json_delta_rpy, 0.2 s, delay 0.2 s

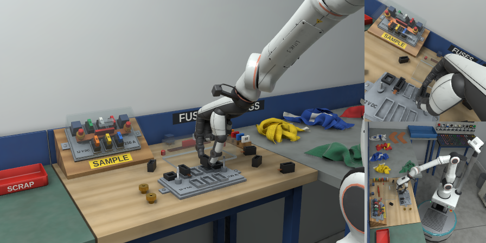R 368 -424 59, 17 6 -98, 59 -81 5, 19, tips 21 37 177, 21 92 178, 9 64 90, -14 60 80, -31 59 73. Base. Camera 310 536 415, 12 -96 -26, -99 -12 -2

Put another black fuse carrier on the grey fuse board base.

{"arm": {"position": {"x": 0.6, "y": -0.6, "z": -4.2}, "rotation": {"roll": 1.6, "pitch": -0.2, "yaw": 0.0}, "grip": 0.03}}
